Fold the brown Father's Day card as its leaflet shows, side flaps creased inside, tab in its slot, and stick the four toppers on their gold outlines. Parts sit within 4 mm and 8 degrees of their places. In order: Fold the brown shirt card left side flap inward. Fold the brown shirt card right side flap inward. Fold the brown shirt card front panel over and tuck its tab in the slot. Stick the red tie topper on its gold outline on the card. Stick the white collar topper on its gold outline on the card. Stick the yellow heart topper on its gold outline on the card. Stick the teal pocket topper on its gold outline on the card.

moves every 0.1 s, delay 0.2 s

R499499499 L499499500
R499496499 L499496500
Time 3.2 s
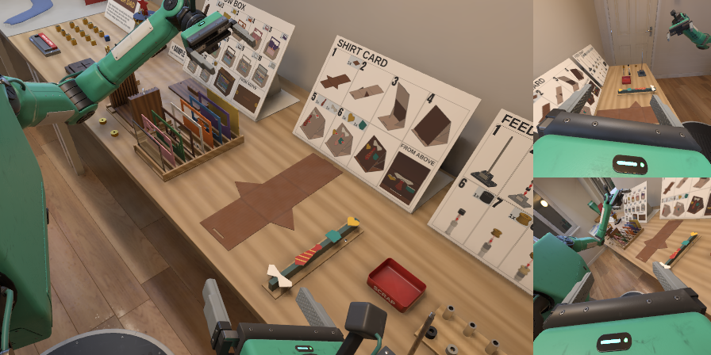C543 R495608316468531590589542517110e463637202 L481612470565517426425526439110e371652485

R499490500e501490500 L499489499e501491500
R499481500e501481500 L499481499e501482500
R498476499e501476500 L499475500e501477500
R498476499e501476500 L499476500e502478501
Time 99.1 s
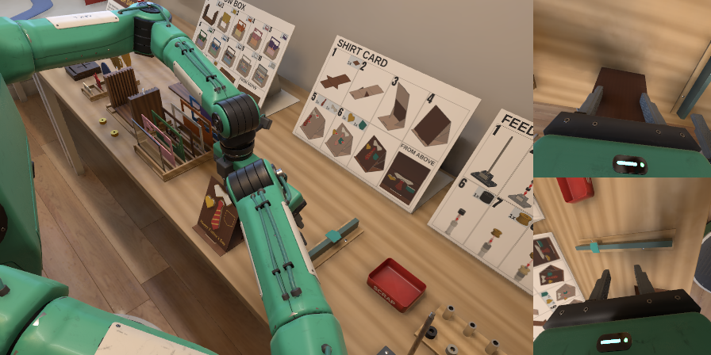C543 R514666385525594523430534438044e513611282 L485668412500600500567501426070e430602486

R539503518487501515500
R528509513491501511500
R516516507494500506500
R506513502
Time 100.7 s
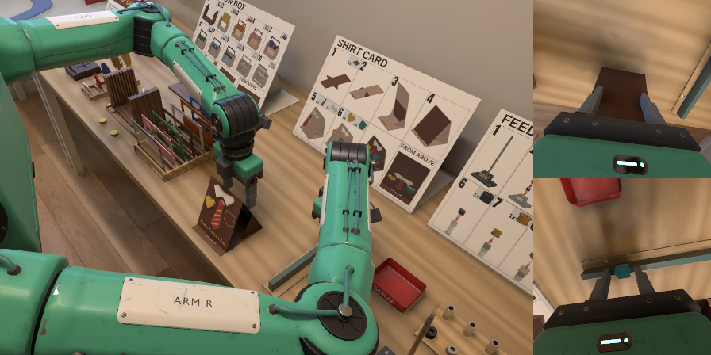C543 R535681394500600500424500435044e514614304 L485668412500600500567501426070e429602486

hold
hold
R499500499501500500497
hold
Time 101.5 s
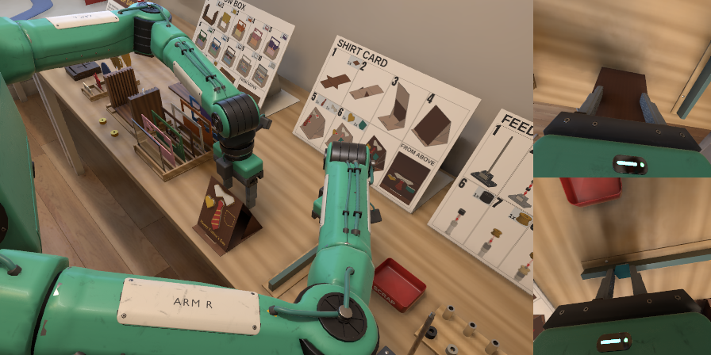C543 R535681394500600501424500435028e514614303 L485668412500600500567501426070e429602486

R488476495500485495500e504485492
R482484492501478491500e503489485
R479489491501473490500e501494481
R478491490501470489500e500495480
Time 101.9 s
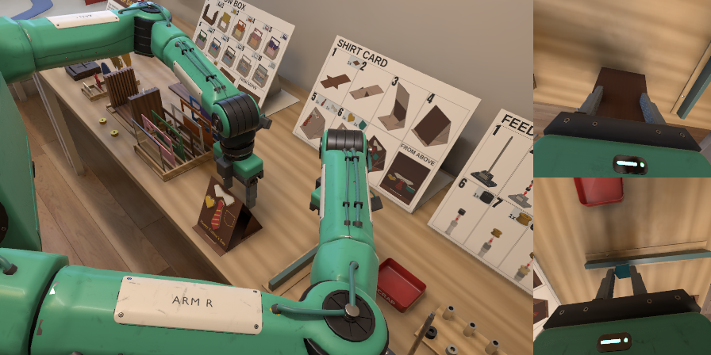C543 R533673393504600501431503428028e515609300 L485668412500600500567501426070e429602486

R477493490501470489500e500494480
R476493490501470489500e500492480
R476493490501470489500
R477492490500471488500
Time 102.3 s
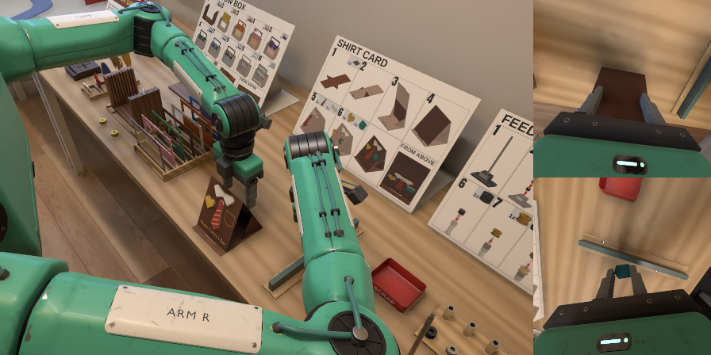C543 R524669389518598508468514406028e516606292 L485668412500600500567501426070e429602486

R478494490499472488500
R477495491498472487500
R477496491497472486500
R477496490496473484500
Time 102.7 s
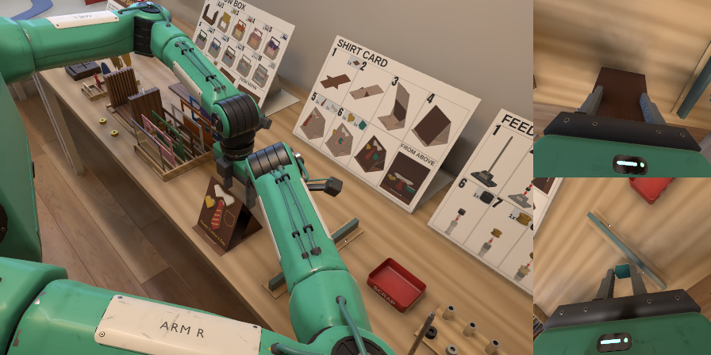C543 R514666385529594519512516402028e515603283 L485668412500600500567501426070e429602486

R478497490495474483500
R477498490494474482500
R477499490493475481500
R477499490493476480500
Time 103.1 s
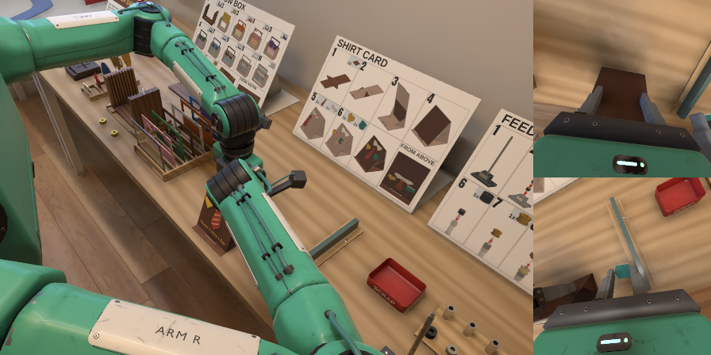C543 R504664380541586529556501417028e515600279 L485668412500600500567501426070e429602486

R476500491493476479500
R477500492493476479500
R477500494492476480500
R478501498491477480500
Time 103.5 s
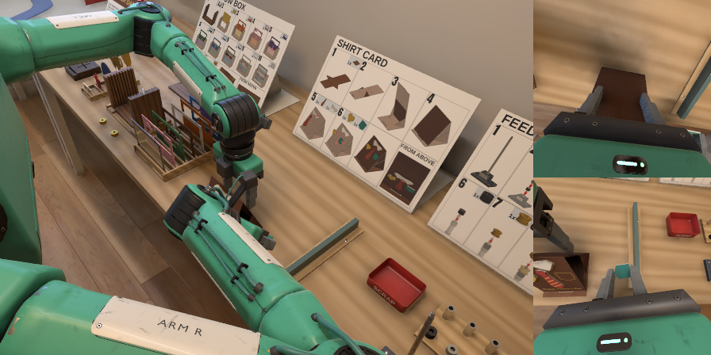C543 R496664376552577538577478440028e515599279 L485668412500600500567501426070e429602486

R480501502491479480500
R481502506491481480500e504498534
R482502510490483480500e504499541
R483502515490484480500e501502546
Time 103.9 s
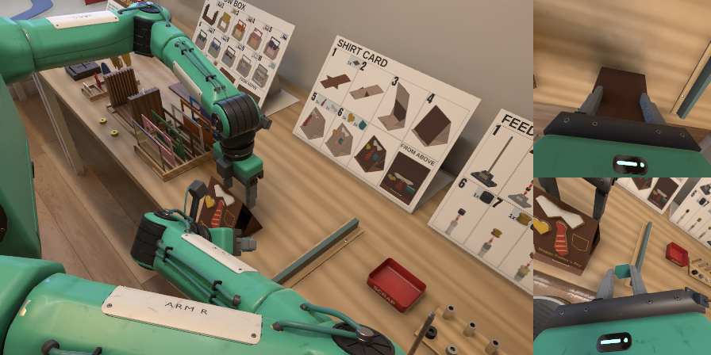C543 R487665375558565548581449471028e516599285 L485668412500600500567501426070e430602486

R484503518489486480500e500505547
R485504520489486479500e496513542
R485504522489487479500e495513541
R485503522489487479500e492507545
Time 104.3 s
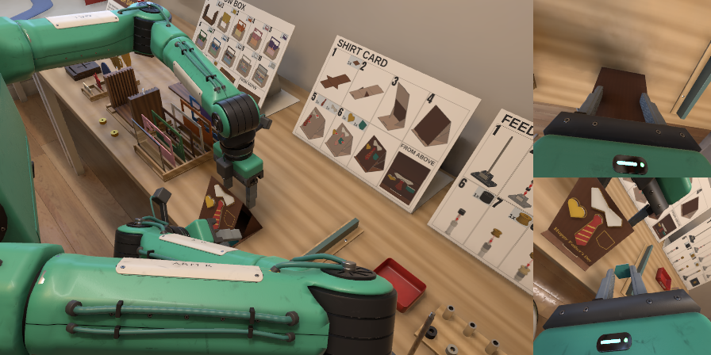C543 R479666382564553555563422502028e516602309 L485668412500600500567501426070e430602486

R485503523489486479500
R488502518491489484500
R494501508495495492500
hold
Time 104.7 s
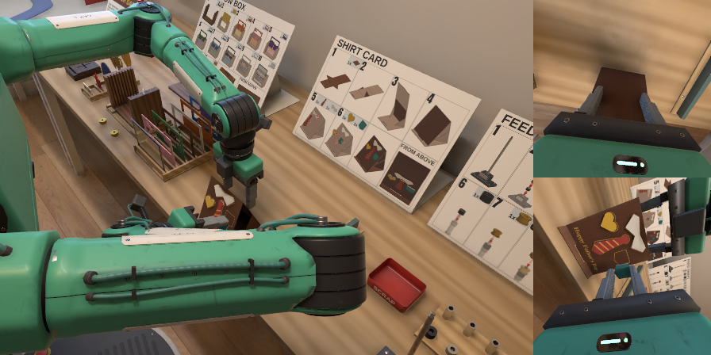C543 R474668390567543560537410523028e514603323 L485668412500600500567501426070e430602486

hold
hold
R507501504501499500500
R513502507
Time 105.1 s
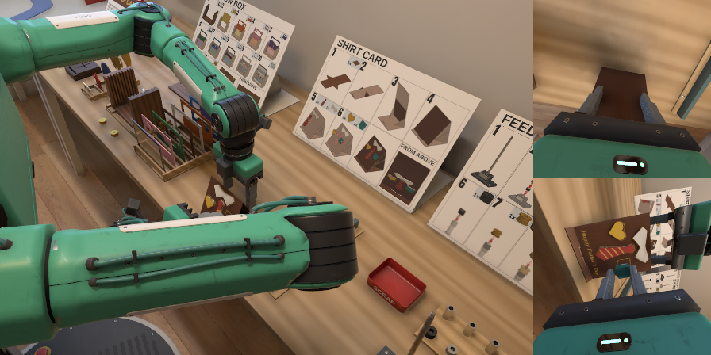C543 R473668392568541561530409528028e512603328 L485668412500600500567501426070e430602486

R513503507
R508503506
R507504507
R507504507
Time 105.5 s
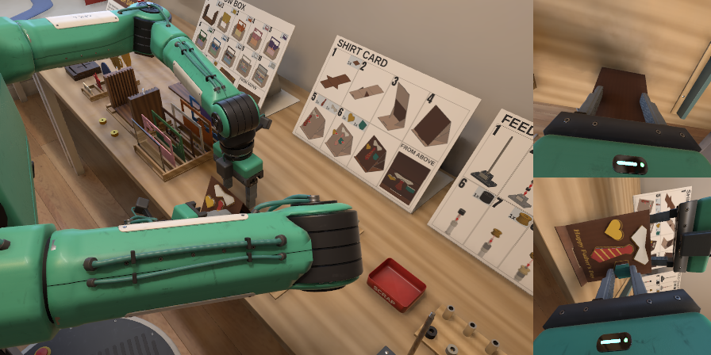C543 R477669395567540562529408528028e513600327 L485668412500600500567501426070e429602486

R505503504
R505503503
hold
R504503502500500500515
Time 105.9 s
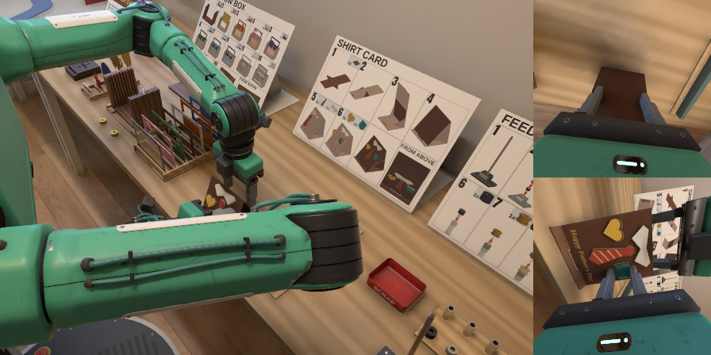C543 R479670397567540562529409528028e513600326 L485667413500600501567500426070e429602486

R501501500500500500507
R498501497
hold
hold
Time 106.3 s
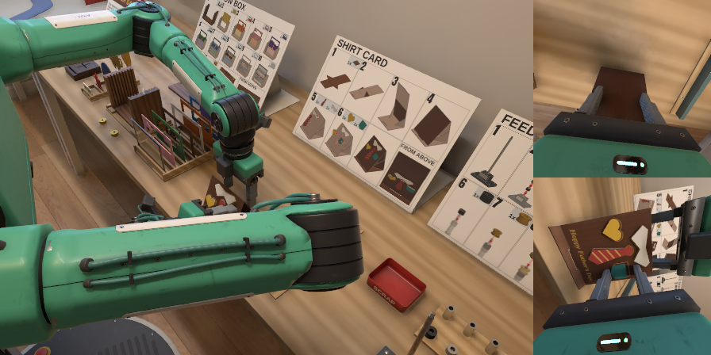C543 R479670396567541562530409528035e514600326 L485668413500600500567500426070e429602486

hold
hold
hold
hold
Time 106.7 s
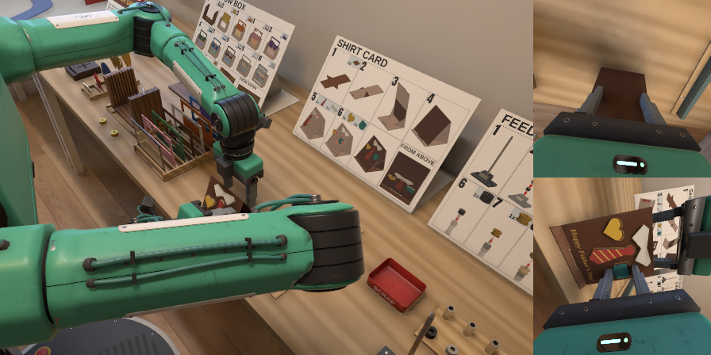C543 R478670396567541562530409528035e514600326 L485667413500600500567500426070e429602486

hold
R498499499
R498498499
hold
R499499499
hold
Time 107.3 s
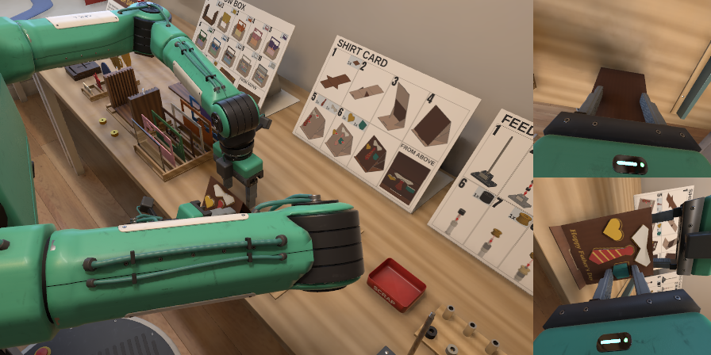C543 R478670396567541562530409528035e513600326 L485668412500600500567500426070e429602486

hold
hold
R499499499
hold
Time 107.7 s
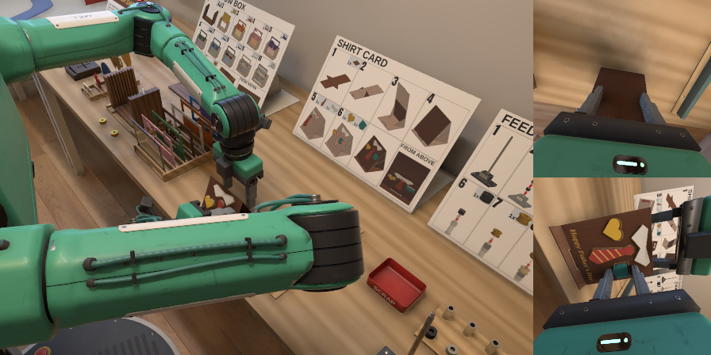C543 R478670396567541563529409528035e513600326 L485668412500600500567501426070e429602486

R499499499500500500492
hold
hold
hold
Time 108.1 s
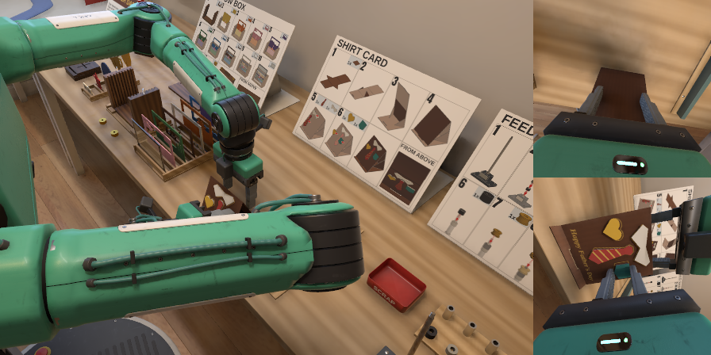C543 R478670396567541562530409528028e513600326 L485668412500600500567501426070e429602486

hold
R499500500
hold
R500501501
R501501502
R503502503
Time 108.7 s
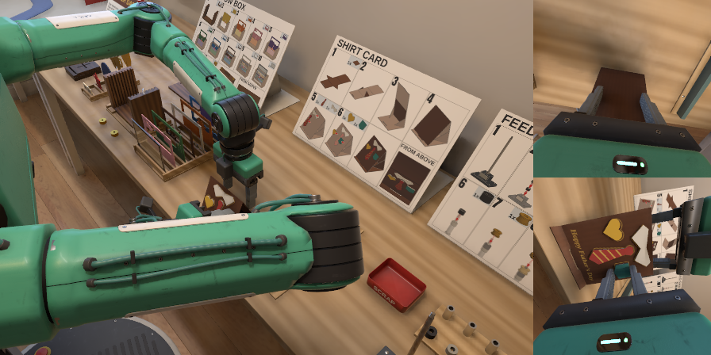C543 R478670396567541562530409528029e513600326 L485668412500600500567501426070e430602486

R505503505
R505503504
hold
hold
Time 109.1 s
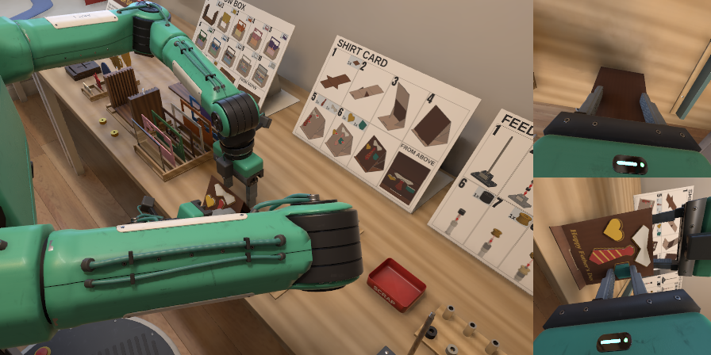C543 R478670397567540563529409528028e513600327 L485667413500600501567500426070e429602486

R501501500500500500507
R499500498
R498501498
R498500498
hold
